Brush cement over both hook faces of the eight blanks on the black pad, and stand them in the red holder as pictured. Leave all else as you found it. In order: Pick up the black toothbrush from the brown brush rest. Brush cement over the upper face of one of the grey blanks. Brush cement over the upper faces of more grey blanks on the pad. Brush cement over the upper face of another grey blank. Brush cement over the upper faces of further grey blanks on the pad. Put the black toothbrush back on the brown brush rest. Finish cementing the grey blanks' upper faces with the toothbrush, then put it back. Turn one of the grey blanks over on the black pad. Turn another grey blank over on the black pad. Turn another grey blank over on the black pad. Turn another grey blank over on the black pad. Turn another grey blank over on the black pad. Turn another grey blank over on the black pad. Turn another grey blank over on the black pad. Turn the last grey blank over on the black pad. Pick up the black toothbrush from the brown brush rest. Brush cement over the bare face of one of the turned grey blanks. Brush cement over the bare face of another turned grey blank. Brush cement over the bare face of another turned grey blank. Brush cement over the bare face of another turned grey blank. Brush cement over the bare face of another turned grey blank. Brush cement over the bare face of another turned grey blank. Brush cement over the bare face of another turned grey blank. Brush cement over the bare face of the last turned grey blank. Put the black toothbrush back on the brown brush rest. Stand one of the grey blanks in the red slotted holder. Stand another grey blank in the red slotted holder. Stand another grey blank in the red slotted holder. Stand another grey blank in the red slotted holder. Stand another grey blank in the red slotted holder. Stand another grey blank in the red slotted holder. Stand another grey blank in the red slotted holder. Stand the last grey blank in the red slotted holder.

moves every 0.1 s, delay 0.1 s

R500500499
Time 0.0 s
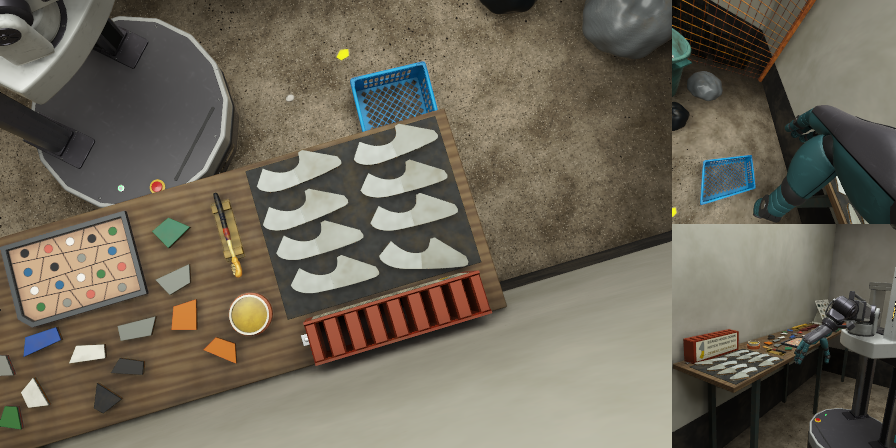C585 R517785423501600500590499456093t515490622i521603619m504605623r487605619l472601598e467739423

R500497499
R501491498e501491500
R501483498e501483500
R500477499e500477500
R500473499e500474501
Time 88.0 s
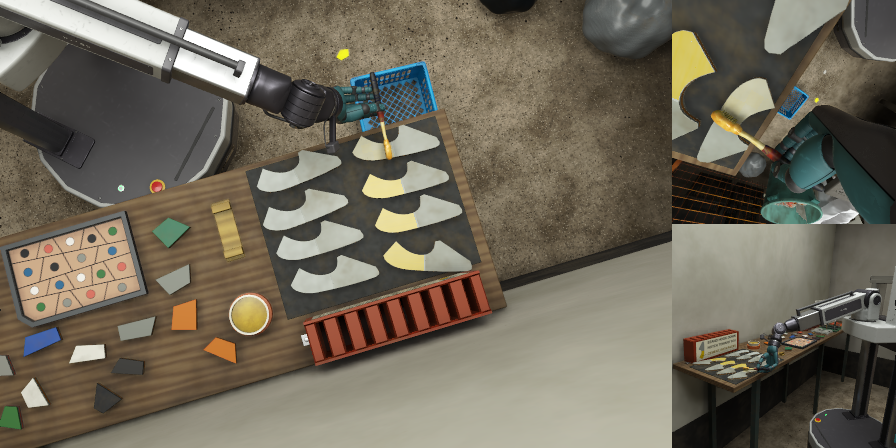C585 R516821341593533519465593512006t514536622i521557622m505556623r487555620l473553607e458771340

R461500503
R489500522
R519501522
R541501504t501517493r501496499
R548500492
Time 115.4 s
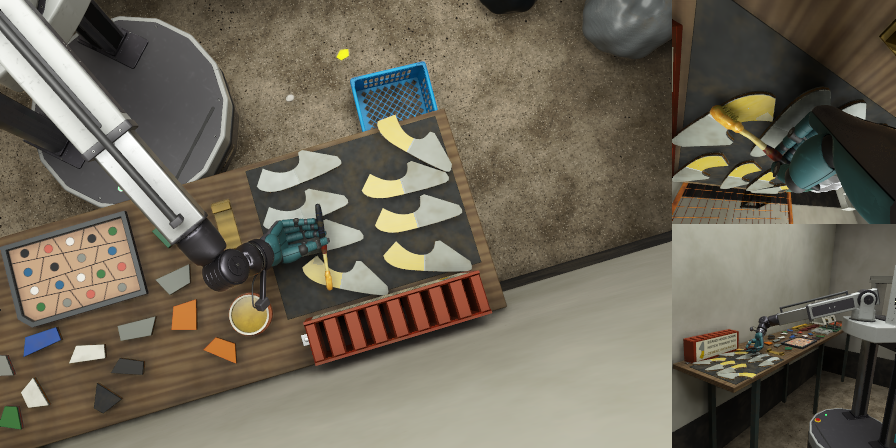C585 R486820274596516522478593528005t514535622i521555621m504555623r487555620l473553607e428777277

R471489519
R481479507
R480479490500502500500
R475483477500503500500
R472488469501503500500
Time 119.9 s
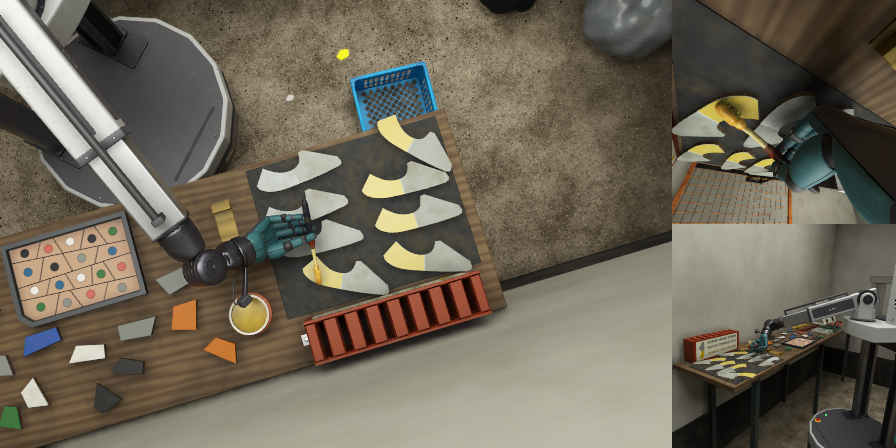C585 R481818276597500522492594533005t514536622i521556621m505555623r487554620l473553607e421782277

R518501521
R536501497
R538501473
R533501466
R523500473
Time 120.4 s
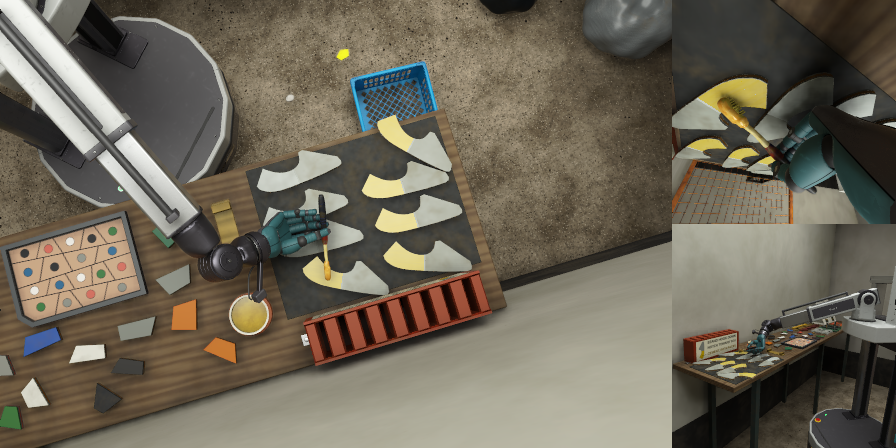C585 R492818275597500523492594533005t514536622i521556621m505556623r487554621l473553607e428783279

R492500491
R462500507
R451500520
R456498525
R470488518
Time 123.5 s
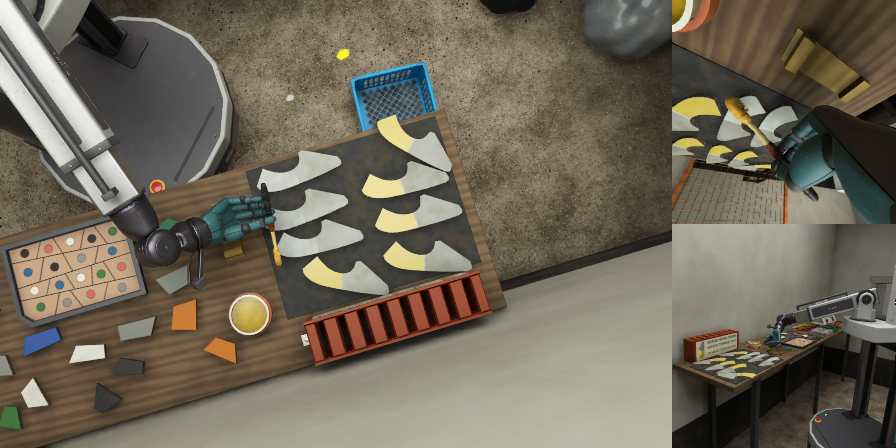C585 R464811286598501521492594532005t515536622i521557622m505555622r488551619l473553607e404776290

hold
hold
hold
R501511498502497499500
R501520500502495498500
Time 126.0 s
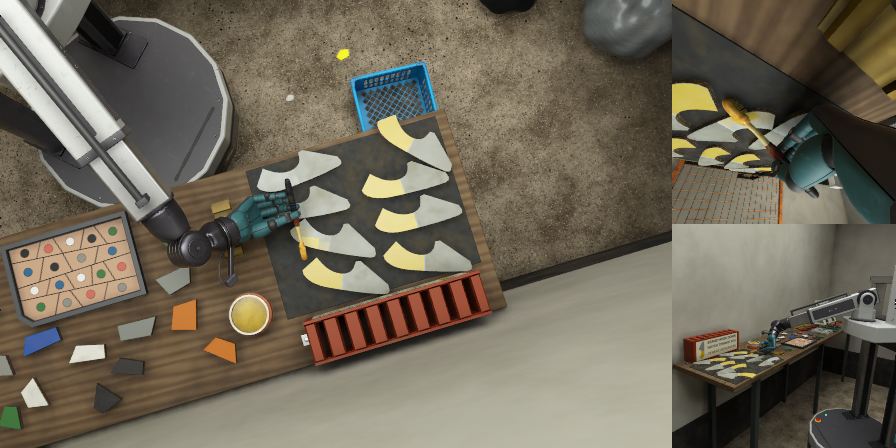C585 R472818286597499526492594534005t515536622i521557622m504555623r487553620l473553607e414782286

R479500520500500500500
R508500527
R533500512
R545501490
R545501482
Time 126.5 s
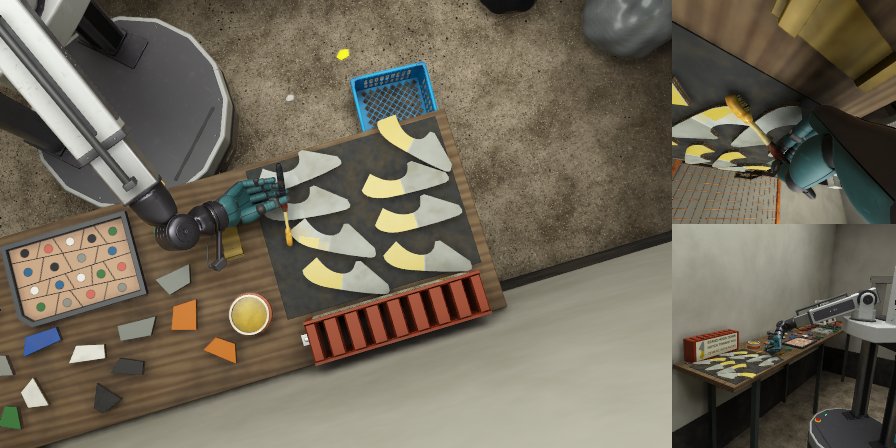C585 R472818293597499526492594534005t515537622i521557622m504555623r487552620l473553607e409782293

R531501485
R497500488
R463500490
R448500497
R453500506
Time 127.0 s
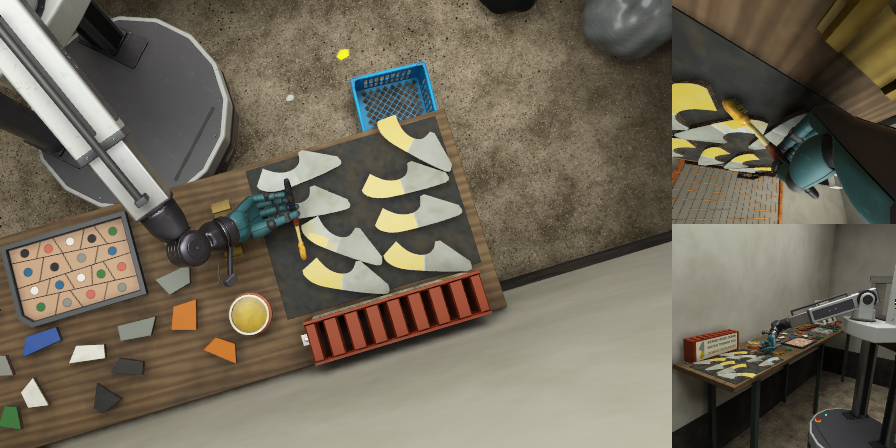C585 R472818286597499526492594534005t515537622i521557622m504555623r487552620l473553607e414782286

R479500520
R509500527
R533501511i500494498m500497498
R544501491
R541501486
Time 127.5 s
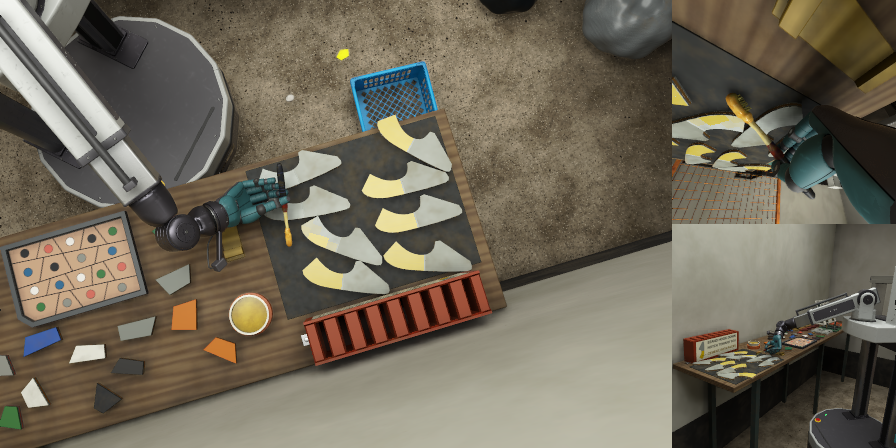C585 R472818293597499526492594534005t515537622i521557622m504555623r487552620l473553607e409782293

R527501490
R494500491
R463500490
R450500496
R454498503
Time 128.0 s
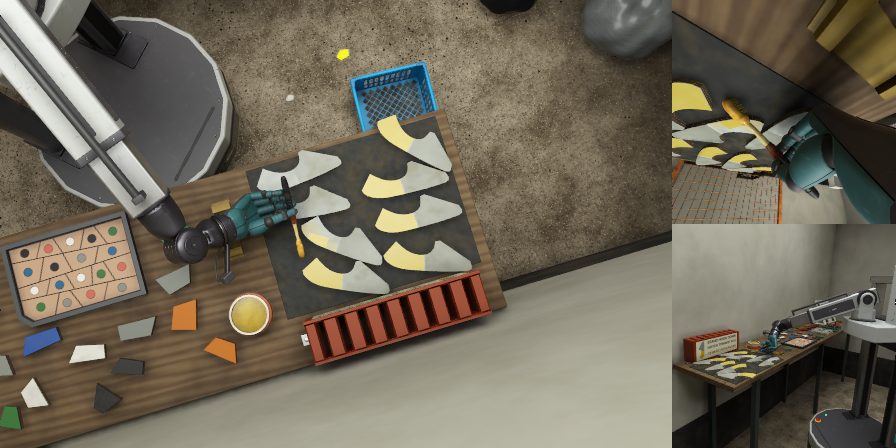C585 R471818287597499526492594534005t515537622i521557622m504555623r487552620l473553607e412782287

R467489503
R480479498
R487478482500501500500
R488483467500502500500
R489489459500503500500
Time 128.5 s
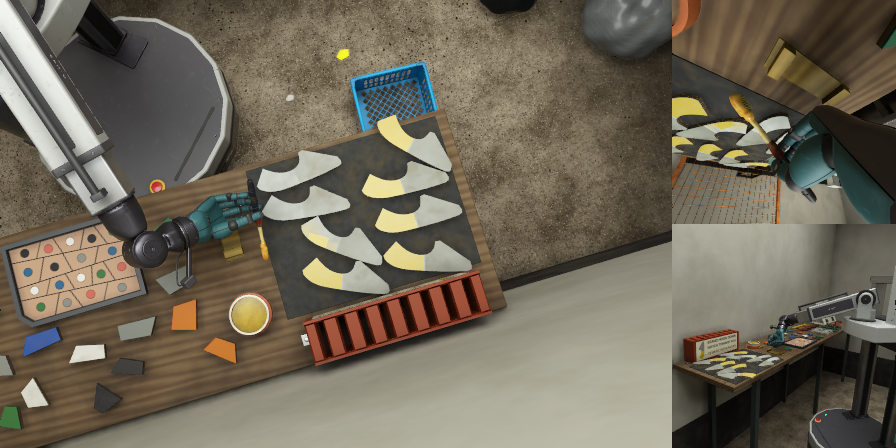C585 R455809281597499525492594534005t515537622i521558622m504555623r488551619l473553607e397774284

R491490455500504500500
R491492455500503500500
R491493456500503499500
R493501462500503499500
R495509469500503500500t498515493i500492498m500497499r501496498
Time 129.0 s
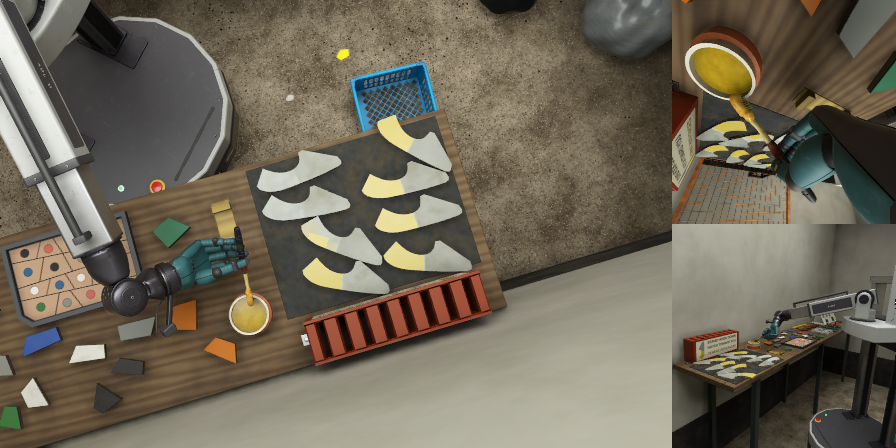C585 R450806258598498519495594535005t515537622i521558622m504555623r488551619l473553607e392773264

R498514481
R500516490
R501511496
hold
hold
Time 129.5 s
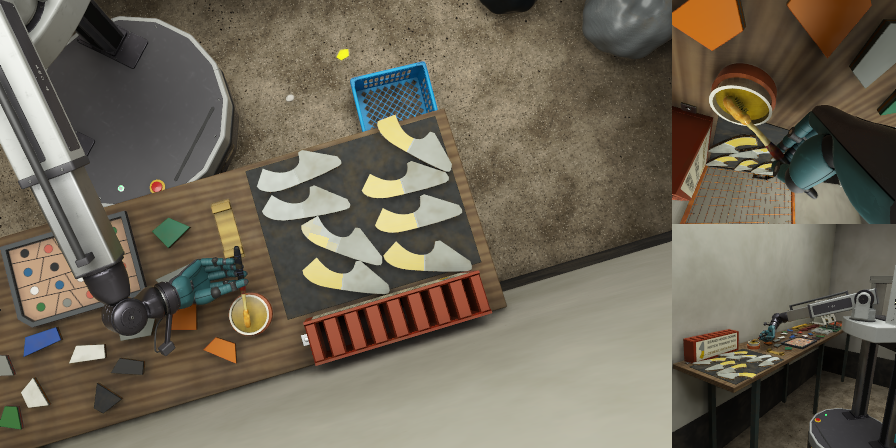C585 R449811252598498518495594535005t515536621i522557622m504555623r488552619l473553607e392778259

hold
hold
R501491502
R503483506
R510483517
R518488528501498500500
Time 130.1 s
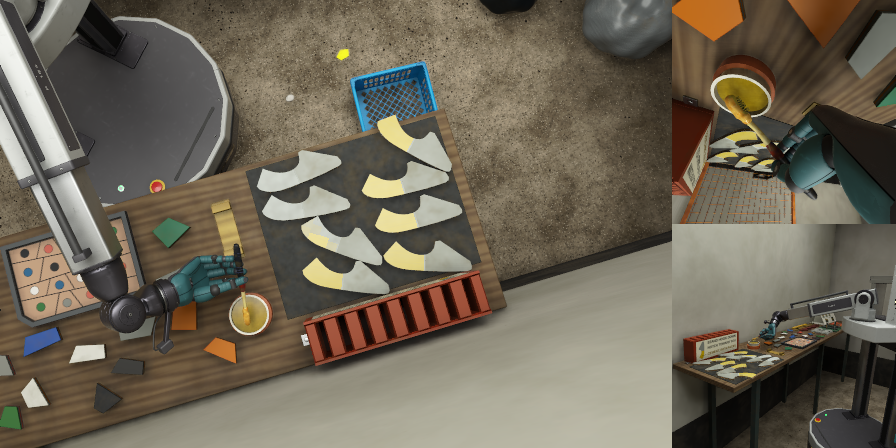C585 R450807254598499518495594535005t515536621i522557622m504555623r488552619l473553607e392774261

R524495535500497500500
R526501538500497500500
R526504539500497500500
R526505538500497500500
R527505538500497500500
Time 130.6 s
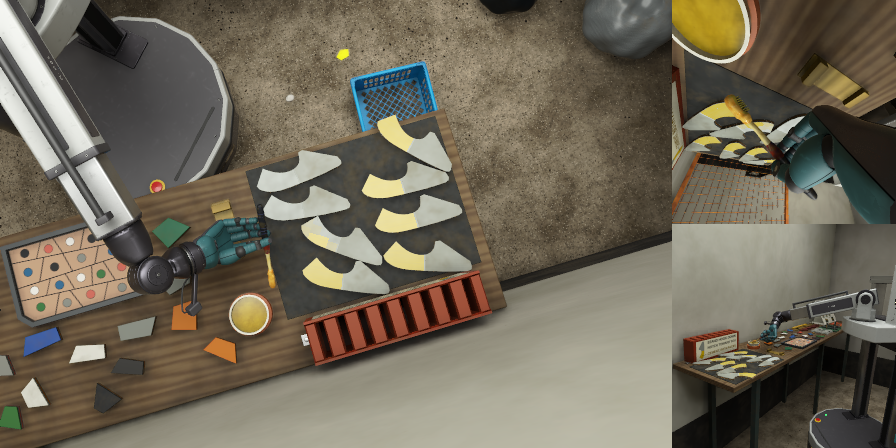C585 R463806274597499522493594535005t515536621i522557622m504555623r488552619l473553607e402772276

R526506537
R525509536501498500500
R523511533
R518511525500499500500t500516493i499494498m500498499r500496498
R512509517
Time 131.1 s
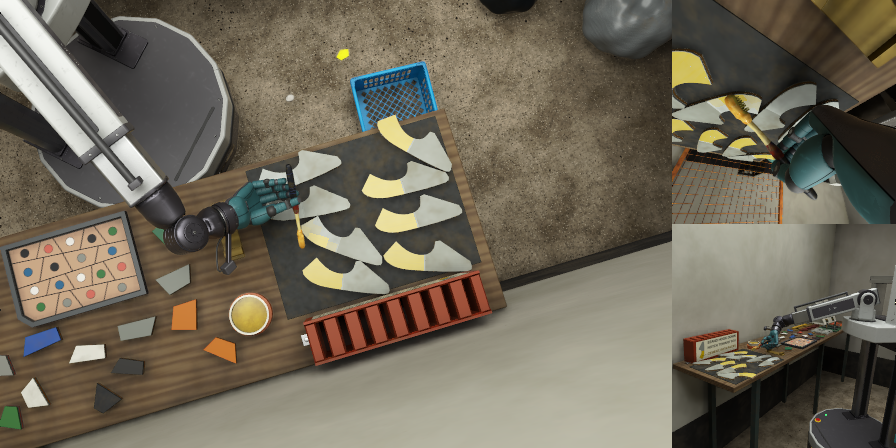C585 R476810294597498525492593535005t515536621i522557622m504555623r488552619l473553607e414775292

R506505508
hold
Rt499515494i499491497
hold
R501502499
R501512499498499499500
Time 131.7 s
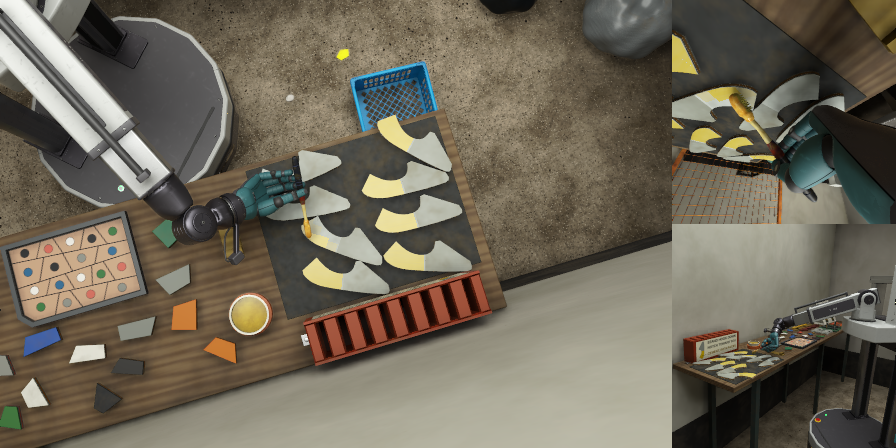C585 R479812297597498526492593535005t515537621i521558622m504555623r487552619l473553607e416777296

R502520501497498498500
R510514514498498498500
R518505523i500494498m500497499
R517501501
R516500472
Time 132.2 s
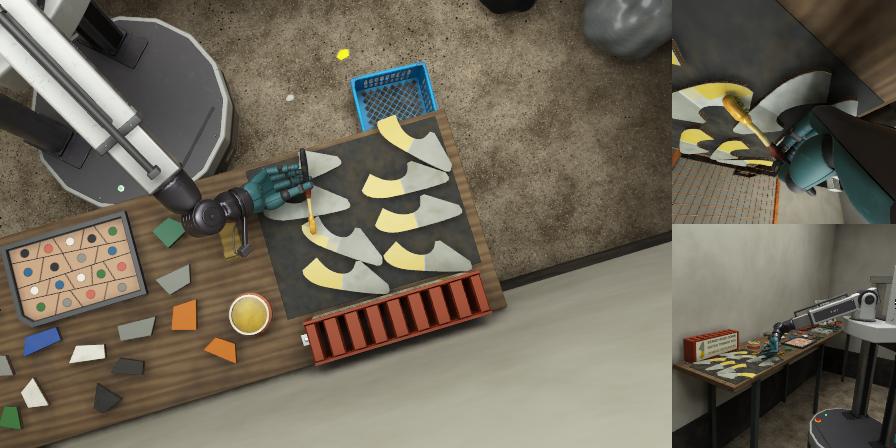C585 R483818303596497528494595531005t514537621i521557621m504556623r487554620l473553607e420782300

R528500466
R535501475
R507501490
R469500504
R452499519
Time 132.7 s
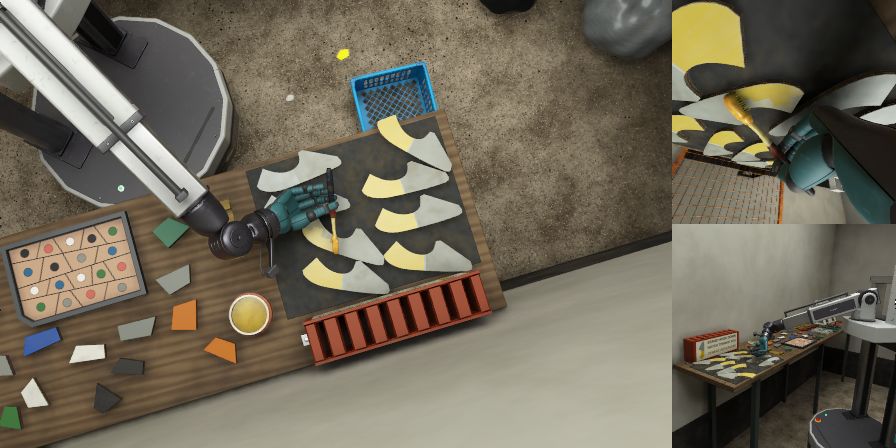C585 R491818291596497528494595531005t514537621i521557621m504556623r487554620l473553607e425783290

R458499528
R489500527
R521501517
R534501491
R533501467
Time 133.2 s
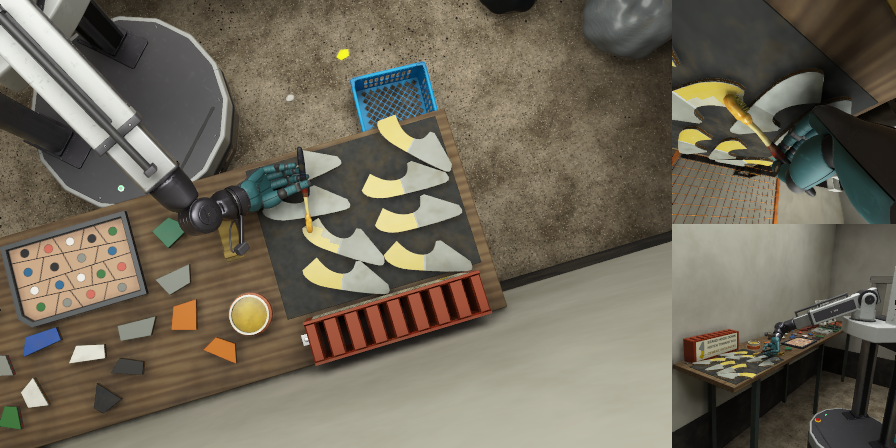C585 R482817302596497528494595531005t514537621i521557621m504556623r487554620l473553607e419782300

R529501462
R520501470
R491500491
R464500512
R455499527
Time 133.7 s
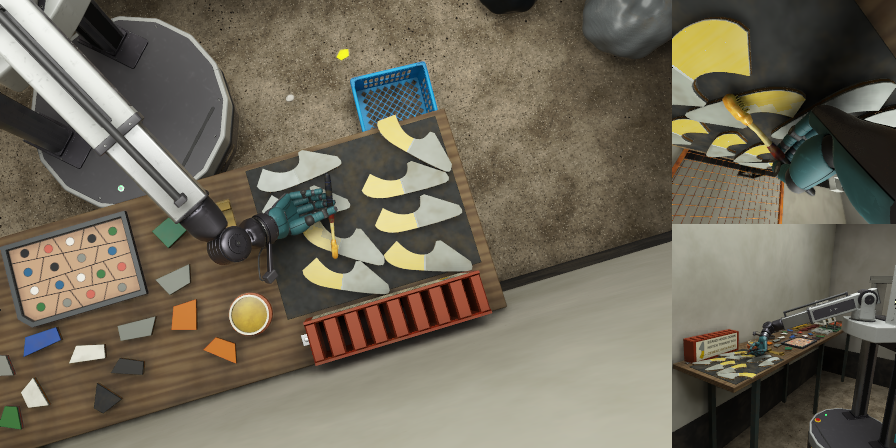C585 R492818289596497529494595531005t514537621i521557621m504556623r487554620l473553607e429783287

R463499532
R493500528
R523501517
R535501490
R533501467t502515494i500495499m501496498
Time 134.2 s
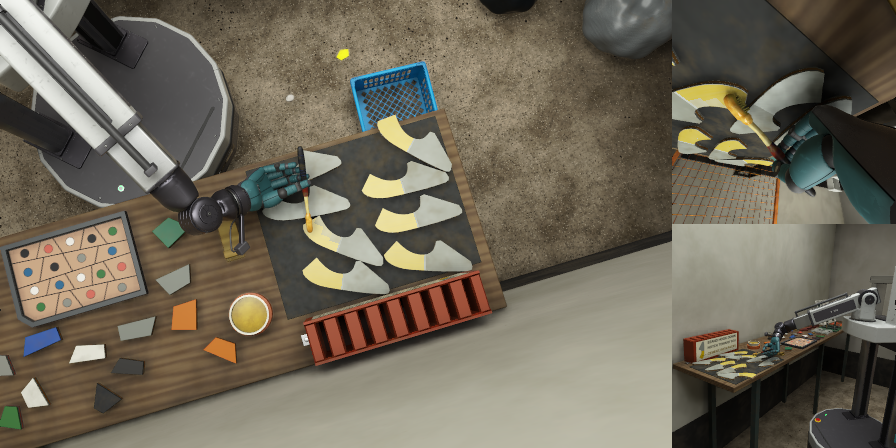C585 R482817302596497528494595531005t514537621i521557621m504556623r487554620l473553607e419782300

R527501461
R518501469
R491501492
R464500513
R455499527
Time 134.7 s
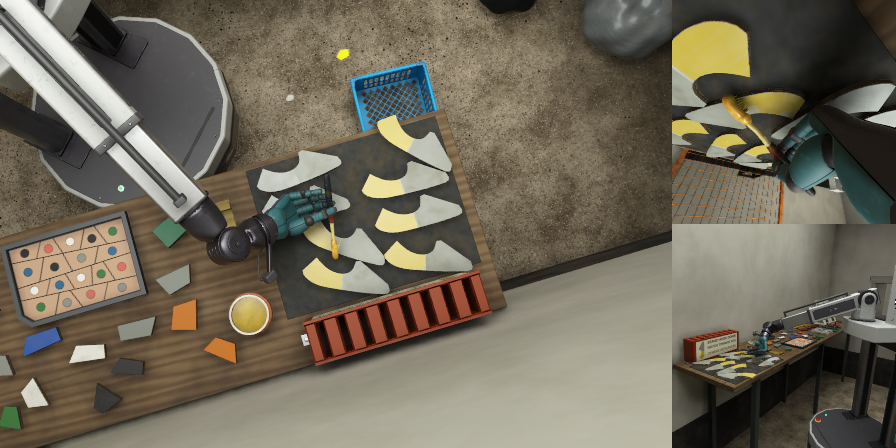C585 R492818289596497529494595531005t514536621i521557622m505555623r487554620l473553607e428783287

R465499532
R494500528
R523501517
R534501490
R532501467
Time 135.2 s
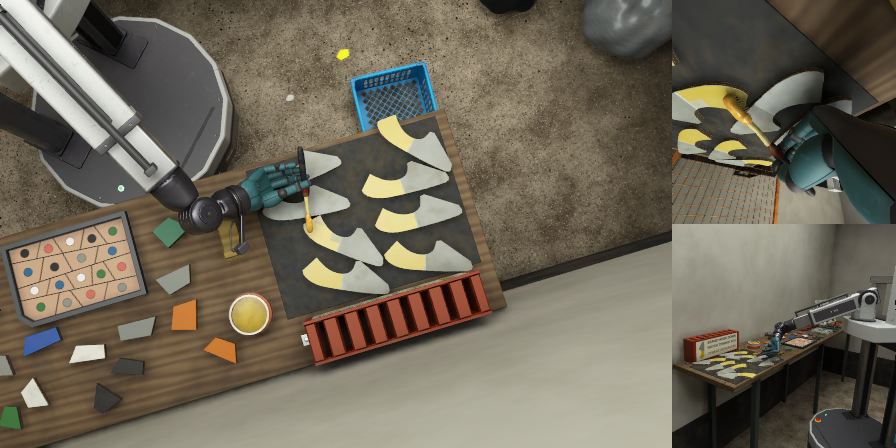C585 R482817302596497528494595531005t514537621i521557622m505555623r487553619l473553607e419782300

R527501465
R518500477
R490500496
R464501513
R456500525
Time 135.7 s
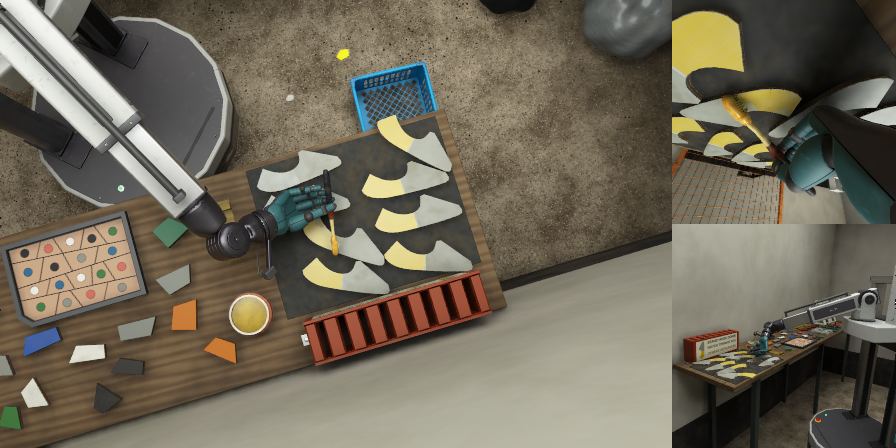C585 R491818291596497528494595531005t514536621i521557622m505555623r487554620l473553607e428783288

R463497528
R473487520
R482476505
R483478483500501500500i499493498m500497499r501496498
R479486464500502500500
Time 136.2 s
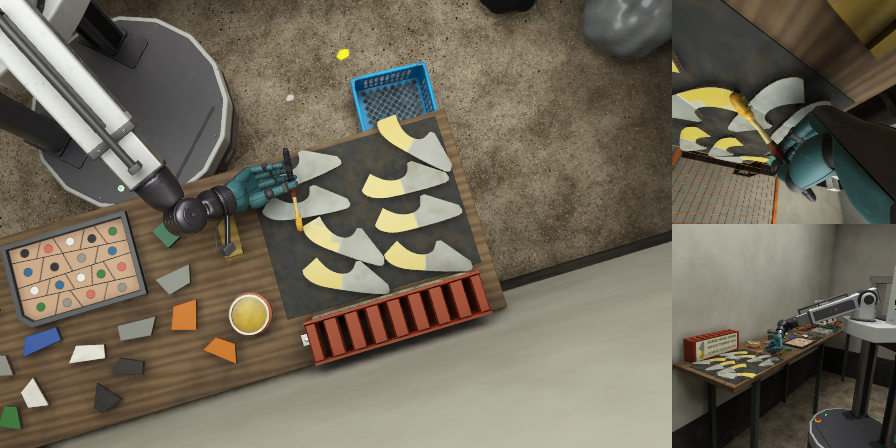C585 R473812301596497528494595531005t516537621i521558622m505555623r487551619l473553607e411777299

R479492456500502500500
R479494454500502500500
R479494453500503500500
R479494453
R478494453500502500500
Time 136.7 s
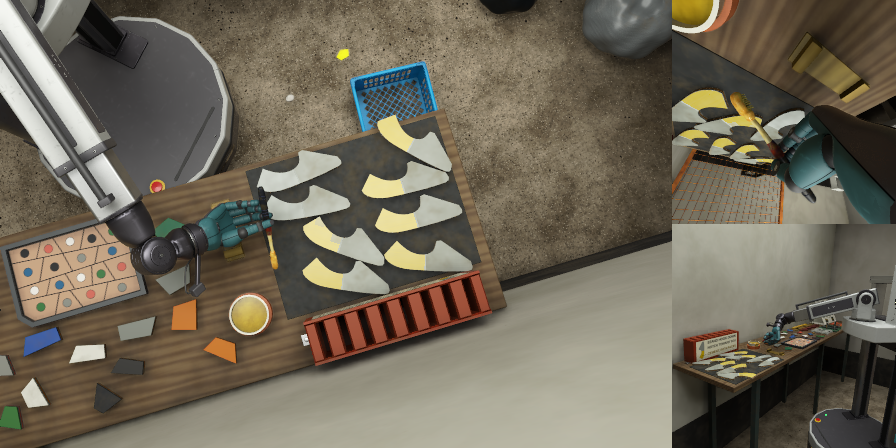C585 R461807279597497524495595531005t516537621i521558622m504555623r487551618l473553607e401773282

R479495454500503500500t499514495i500492498r501498499
R482501459
R486508465500502500500
R492515476
R498517487
